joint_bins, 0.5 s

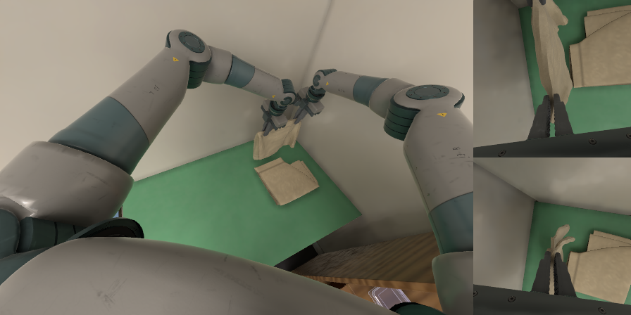R joints 87 12 -114 44 -72 59 79, 840 -124 283, 17 15 -97, -74 -63 -23, 8. L joints 94 4 -121 72 -90 66 20, 716 21 283, 18 15 -97, -74 -63 -23, 8. Torso joints 935. Base. Head 14 54. Camera 130 17 869, 56 14 -82, 25 -97 0

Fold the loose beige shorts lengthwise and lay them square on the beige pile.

129 134 126 140 125 124 134 10 127 127 127 132 126 127 133 17 128 128 128 128 128 128
